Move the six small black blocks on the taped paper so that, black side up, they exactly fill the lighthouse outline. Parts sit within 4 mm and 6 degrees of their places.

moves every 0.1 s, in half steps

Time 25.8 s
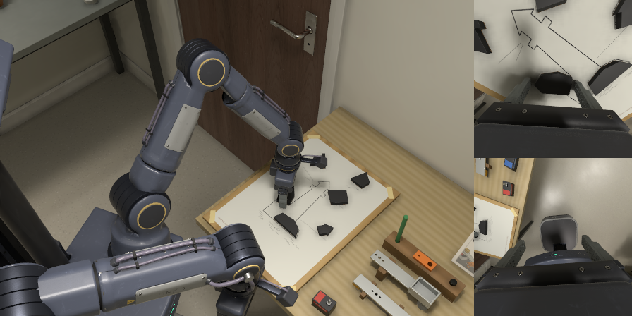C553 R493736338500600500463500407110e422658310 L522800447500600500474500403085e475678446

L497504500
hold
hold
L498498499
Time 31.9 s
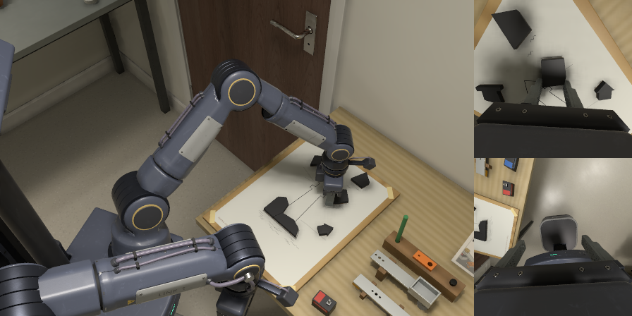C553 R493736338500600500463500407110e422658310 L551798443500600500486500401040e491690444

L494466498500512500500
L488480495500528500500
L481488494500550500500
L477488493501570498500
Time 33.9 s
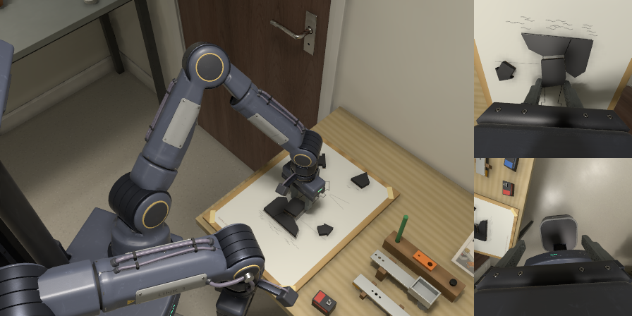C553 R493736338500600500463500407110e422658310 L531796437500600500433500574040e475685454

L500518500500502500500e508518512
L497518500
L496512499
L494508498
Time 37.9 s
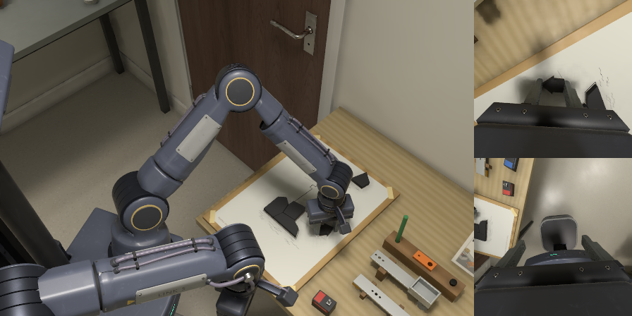C553 R493736338500600500463500407110e422659310 L546801417500600500401500485040e492691442

L497480500
L497462503498498499500
L499460520500490500500
L500468543500480500500
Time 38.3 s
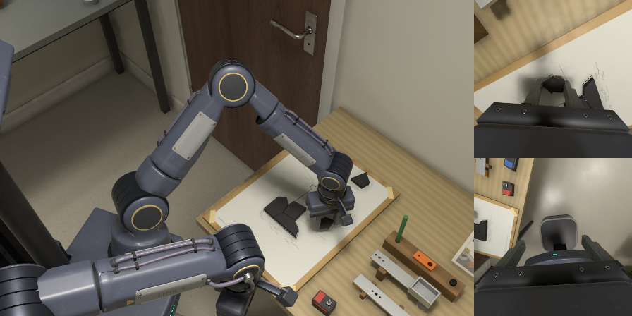C553 R493736338500600500463500407110e422659310 L546794420500600500402500480040e489688443

L503478576500464500500
L506486603500452500500
L509498616500448500500
L507506612500450500500
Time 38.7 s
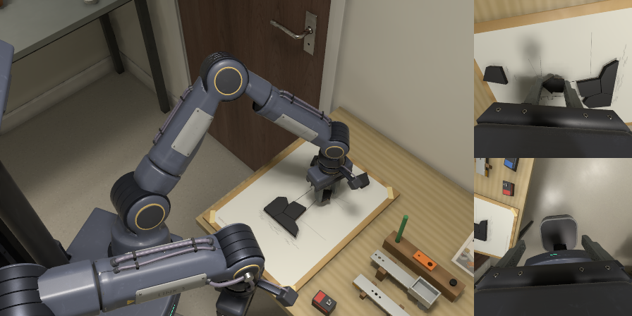C553 R493736338500600500463500407110e422659310 L548793442500600500415500447040e485687447

L504516590501458498500
L503520558501472498500
L501512527
L498502509502496501500
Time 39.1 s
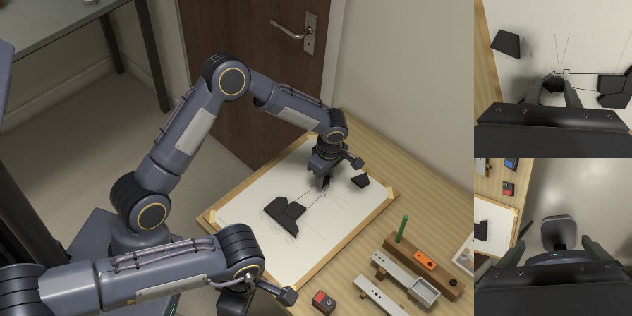C553 R493736338500600500462500407110e422659310 L549796454500600500426500433040e485691451

hold
hold
L497508497
L495516496
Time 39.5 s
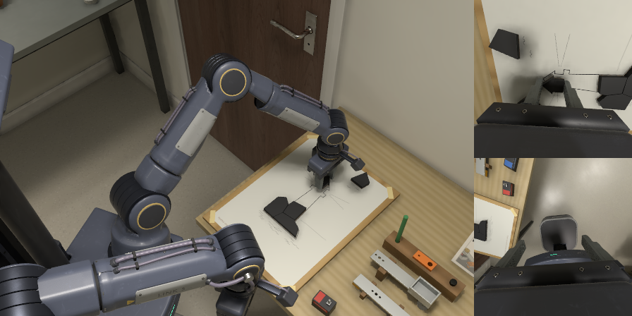C553 R493736338500600500462500407110e422659310 L549797453499600500426500433040e486691451

L497516497
L498512499e502512510
L498508499e501510508
L498504499498502499514
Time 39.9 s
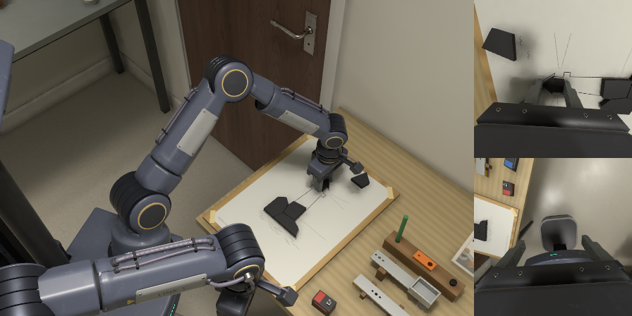C553 R493736338500600500463500407110e422659310 L549800453500600500426500433040e487693452

L498502499498502499510
hold
hold
hold
hold
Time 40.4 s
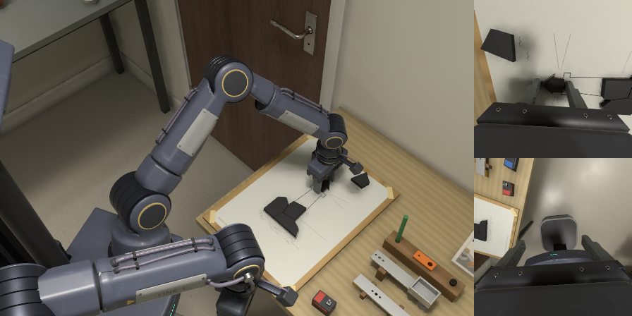C553 R493736338500600500462500407110e422659310 L549801453500600499425500433050e487694452

L497478500
L497462500503498500500
L497462510501486498500
L498472524500472500511
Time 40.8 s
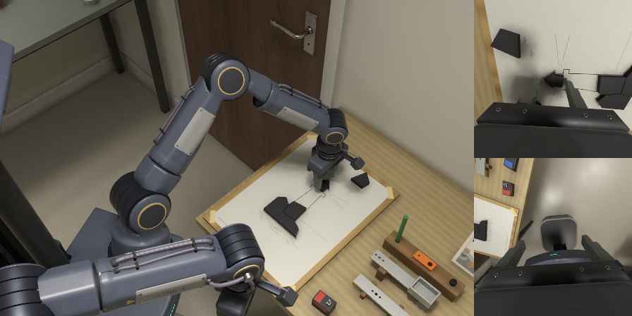C553 R493736338500600500463500407110e422659310 L549795454500600500428501430050e484691451

L501476545499452502500
L500480561500436500500
L499482568500430500500
L499484568500430500500
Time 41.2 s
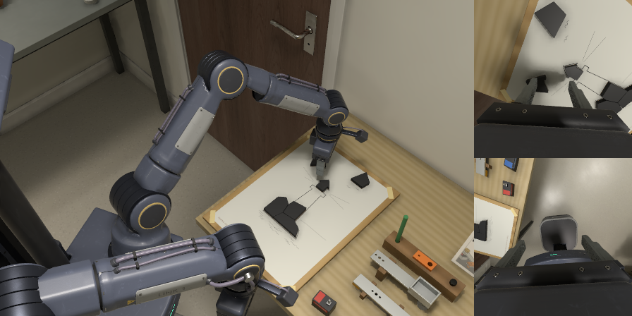C553 R493736338500600500463500407110e422659310 L549791467500600500465500406061e484691452

L499490550500446500500
L500492531500464500500
L500494516501482498500
hold
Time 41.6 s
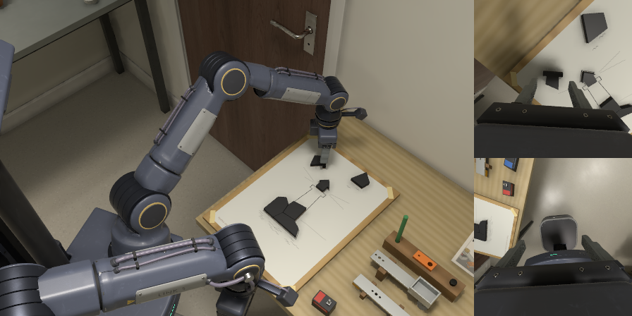C553 R493736338500600500463500407110e422659310 L549789474500600500494500400061e484692453

hold
hold
L497512497500500500500
L497528497
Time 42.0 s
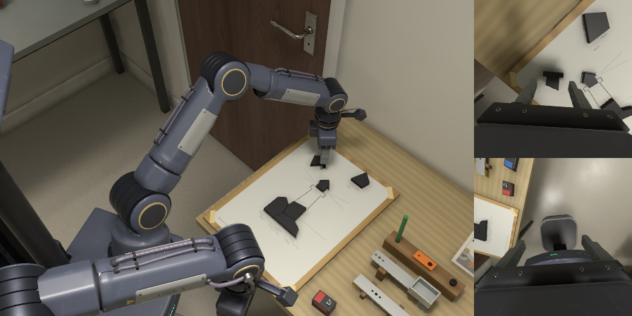C553 R493736338500600500462500407110e422659310 L549792474500600500495500400061e485692453

L498538499
L497538500
L497530500
L496522499500500500476
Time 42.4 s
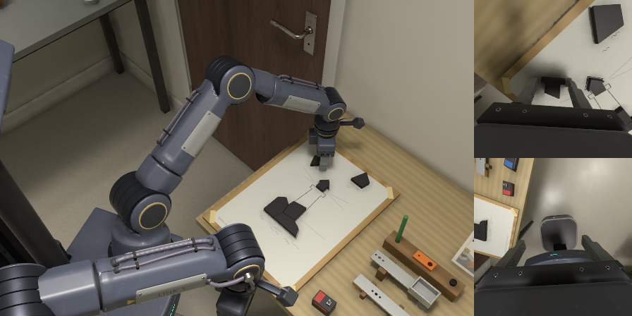C553 R493736338500600500463500407110e422659310 L549799475500600500495500400061e487697454

L498512499
L498504499
hold
hold
hold
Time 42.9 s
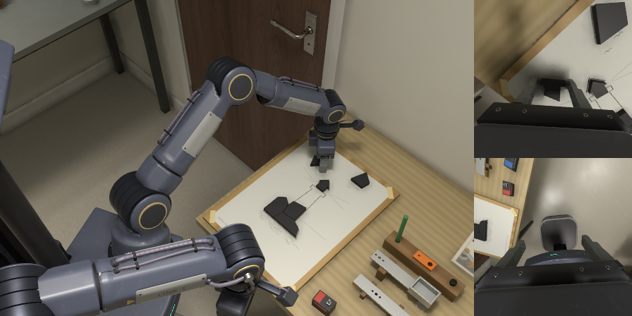C553 R493736338500600500463500407110e422659310 L549801475500600500495500400061e488698454

hold
hold
hold
L497480500
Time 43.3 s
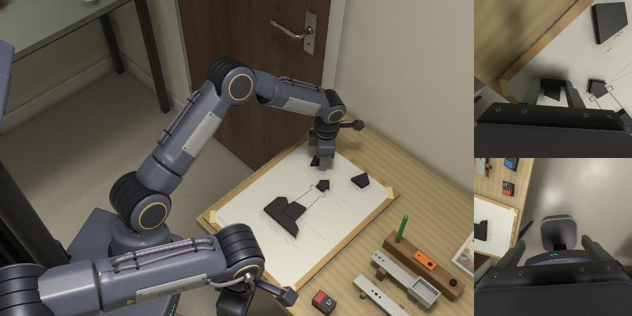C553 R493736338500600500462500407110e422659310 L549801475500600500495500400046e488698454

L497462497500498500500
L493460483500488500500
L489470464500474500500
L484480442500452500500e491466477
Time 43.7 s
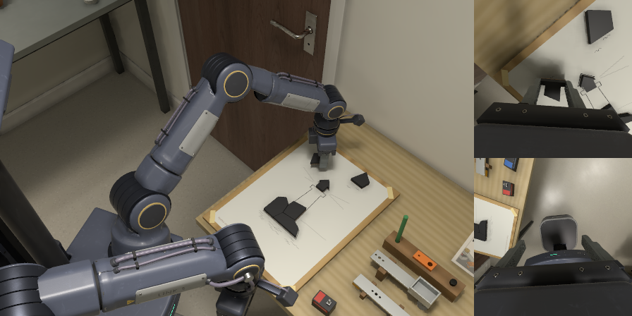C553 R493736338500600500463500407110e422659310 L548794471500600500505500400046e486692451

L478486421500436500500
L473494411500428500500
L475504415500430500500
L481514433499444502500
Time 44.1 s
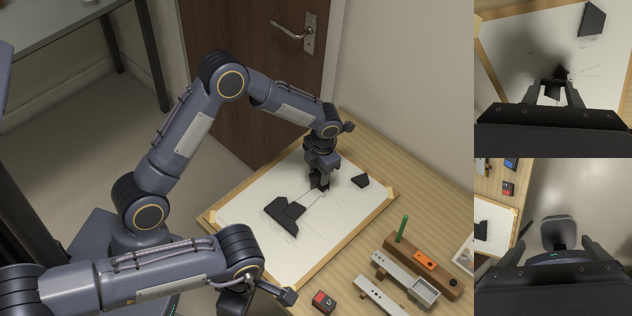C553 R493736338500600500462500407110e422658310 L544793455500600500547500412046e485684443

L487518457499462502500
L491512479500482500500
L497502492
hold
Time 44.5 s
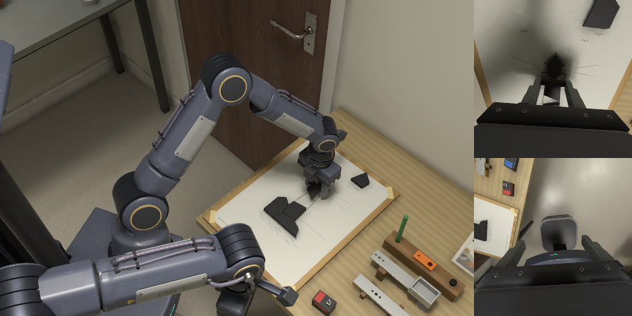C553 R493736338500600500463500407110e422658310 L542796447499600500567501426046e486683440

L498496499498500499500
hold
hold
L497508500500498500500
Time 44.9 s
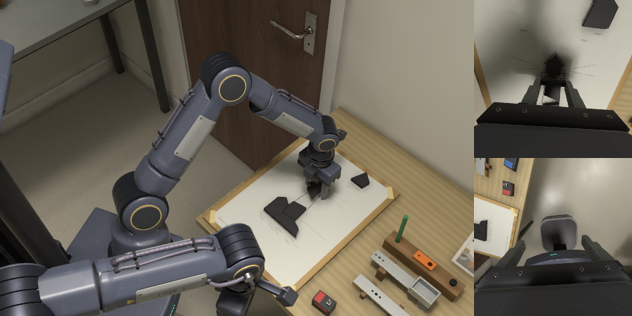C553 R493736338500600500463500407110e422658310 L542796447500600500567500426046e486683440

L499516502
L499518502
L500514500
L500508500
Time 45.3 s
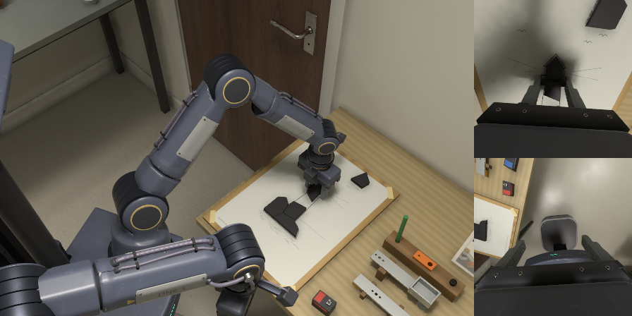C553 R493736338500600500462500407110e422658310 L543800448500600499567500426046e488685441

L502502501501500498514
L500500500501500498510
L498500499500500500500
hold
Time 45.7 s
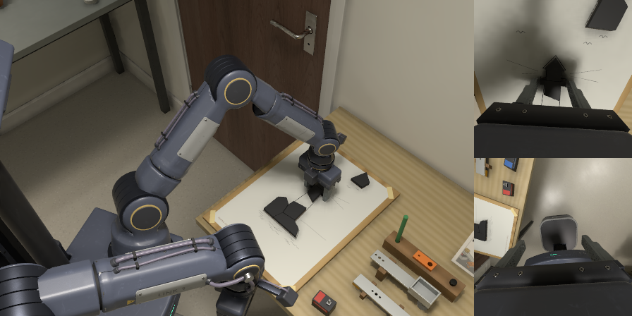C553 R493736338500600500462500407110e422658310 L543801448500600500567500426060e488686441

hold
hold
hold
hold
L497480500
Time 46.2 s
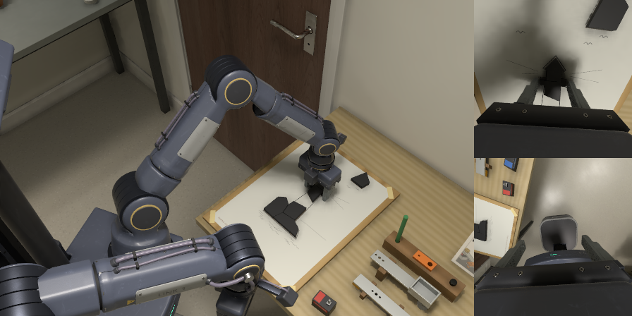C553 R493736338500600500462500407110e422658310 L543800448500600500568500426056e488686441

L500462500
L516462503500504500500
L539470507500510500496
L569478515500516500500
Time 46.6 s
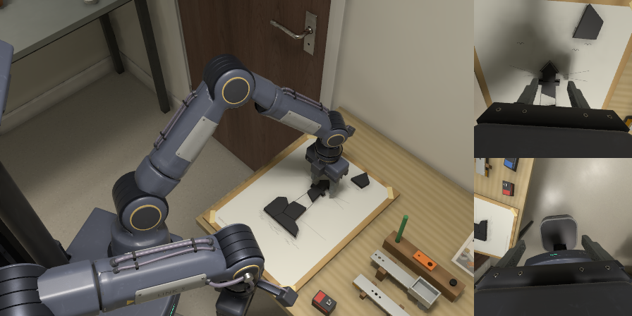C553 R493736338500600500463500407110e422658310 L549793449500600500564500423056e488685440

L592480521500522500500
L604482523500526500500
L598486521501524498500
L575488517501518498500
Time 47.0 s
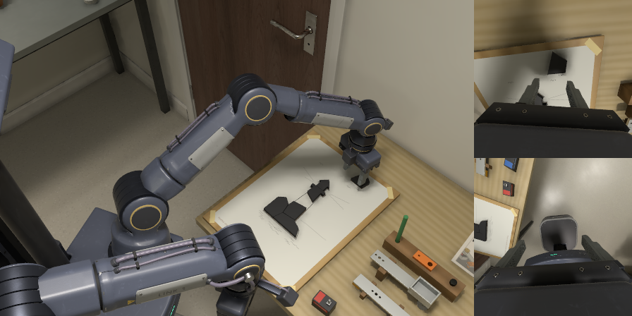C553 R493736338500600500462500407110e422658310 L571790454499600500549500413052e499699441

L552490513501512498500
L525494505
L507496501501502498500
hold
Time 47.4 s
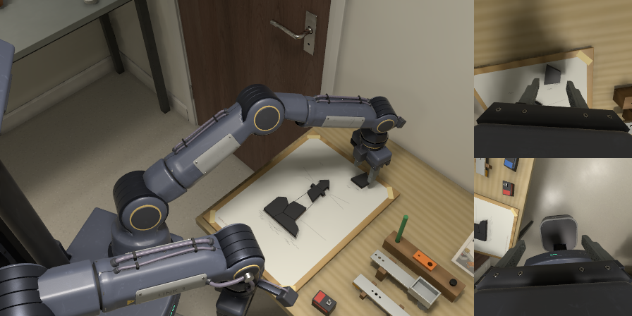C553 R493736338500600500463500407110e422658310 L576789455499600500545500411052e503706439

hold
L497514500
L496528499
L496536499
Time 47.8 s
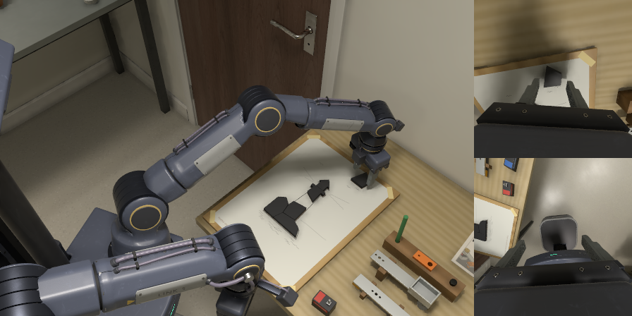C553 R493736338500600500463500407110e422658310 L576793456499600500545500411052e504707440

L497536500
L498532499
L498522499501500498476
L496512499
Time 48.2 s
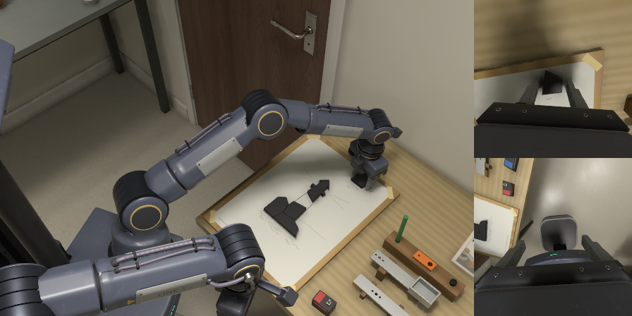C553 R493736338500600500462500407110e422658310 L576800456500600501545501411052e505710440

L496504499
hold
hold
L498498499
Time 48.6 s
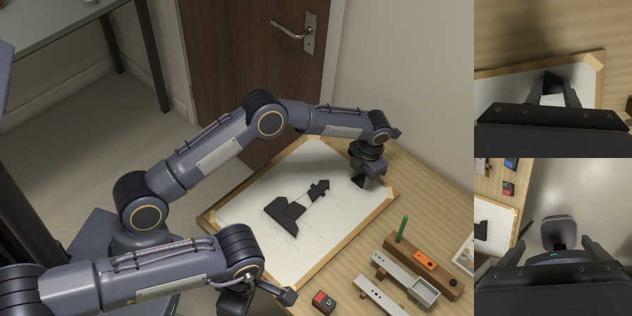C553 R493736338500600500463500407110e422658310 L576801456500600501545501411037e505710440

hold
hold
L498480499
L494462498e489484506
L480460493498498499500e481468510
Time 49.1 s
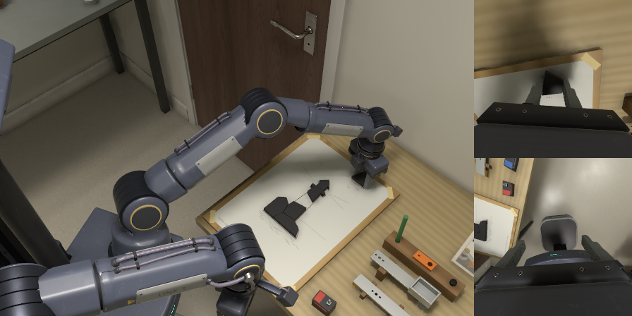C553 R493736338500600500463500407110e422659310 L576797455500600501545501411037e504708440

L459470489498494499500
L433478479500488500500
L410484473499484502500
L391488467499482502500
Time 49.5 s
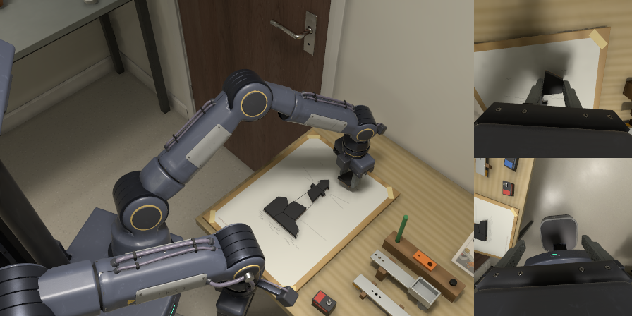C553 R493736338500600500463500407110e422659310 L565793452500600500551500414037e495694441

L381494464500480500500
L387502463500480500500
L396510468499482502500
L420516476499486502500
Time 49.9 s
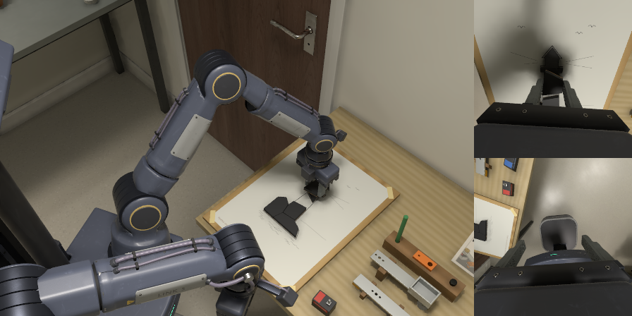C553 R493736338500600500462500407110e422659310 L538793444501600500564500423037e482679439

L449516485500492503500
L474510491
L490502497500498500500
hold
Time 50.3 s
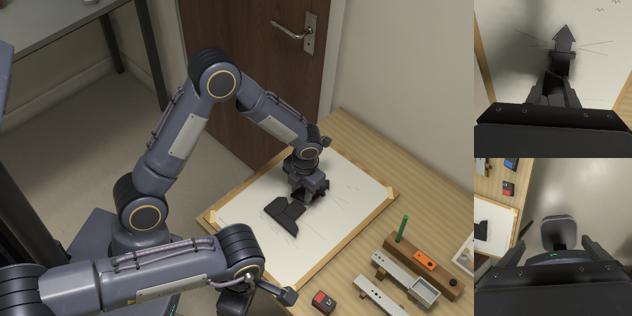C553 R493736338500600500462500407110e422659310 L532796442499600500567500426037e481678438

hold
L498508499
L500516497
L500518497
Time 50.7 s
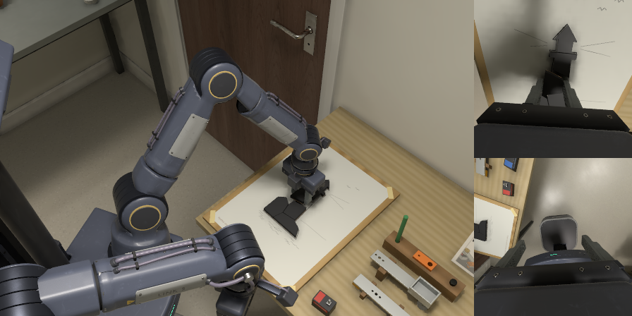C553 R493736338500600500463500407110e422659310 L532798442500600500568500426037e482679439

L501512496
L504506493
L506502490
L506500490
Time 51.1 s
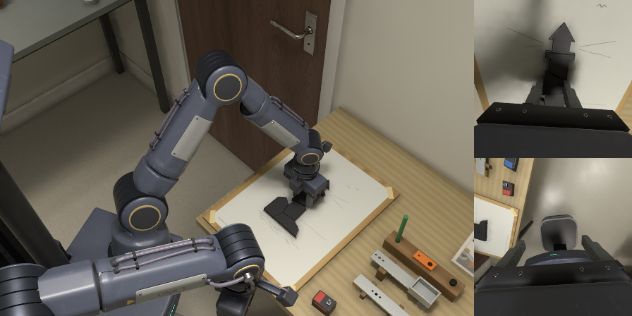C553 R493736338500600500463500407110e422659310 L533800441500600500568500426037e484680438

L504500493500500500514
L501500496500500500510
hold
hold
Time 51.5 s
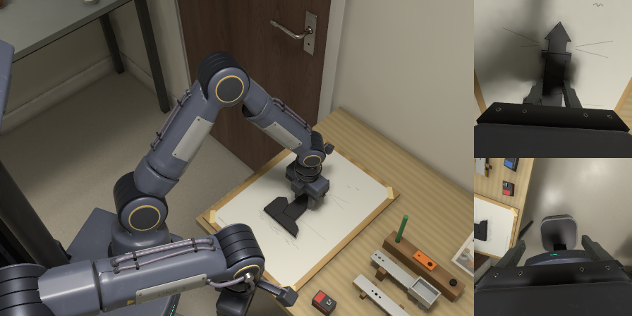C553 R493736338500600500463500407110e422659310 L534801440500600500568500426037e485681438

hold
hold
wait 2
L498482499
L497460497
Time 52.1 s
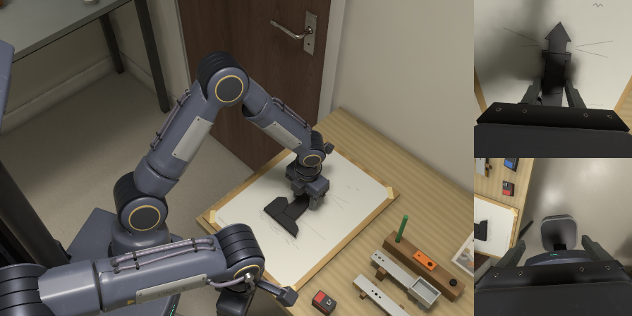C553 R493736338500600500462500407110e422659310 L534799440500600500568500426047e484680438

L491442492
L485432487500500500540
L477420480500500500540
L470412474500500500540
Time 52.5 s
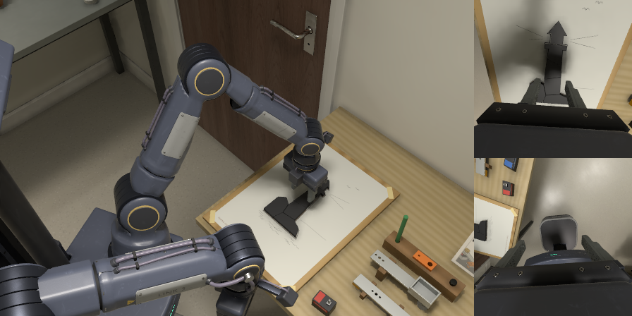C553 R493736338500600500463500407110e422659310 L531785437500600500568500426047e474672435

L465414470500500500540
L466420468500500500540
L473442477500500500540
L480462483499500502533
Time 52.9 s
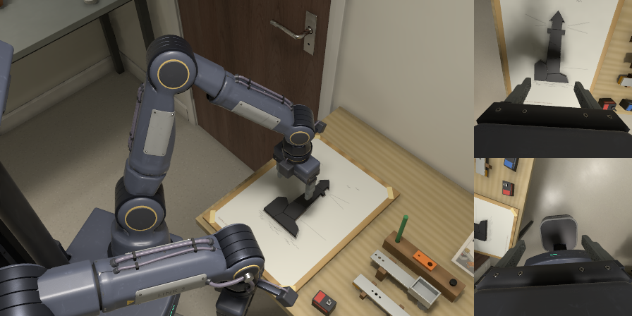C553 R493736338500600500462500407110e422659310 L525768431501600500568500426090e461664432

L489480491
L497494497500500500500
hold
hold
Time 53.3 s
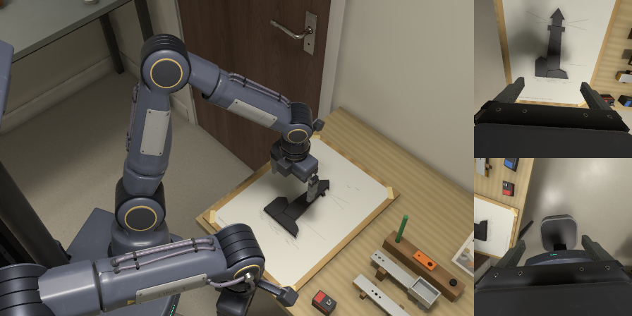C553 R493736338500600500462500407110e422659311 L524766430500600500568500426110e459663432

hold
hold
hold
hold
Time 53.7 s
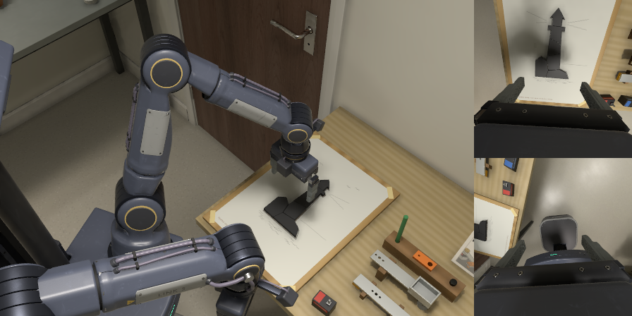C553 R493736338500600500463500407110e422659310 L524766430500600500568500426110e459663432

hold
hold
hold
hold
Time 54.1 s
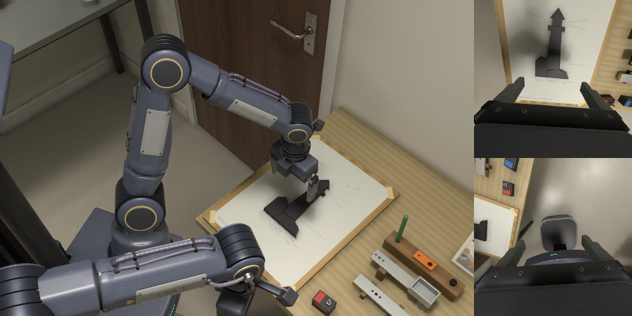C553 R493736338500600500463500407110e422659310 L524766430500600500568500426110e459663432

done
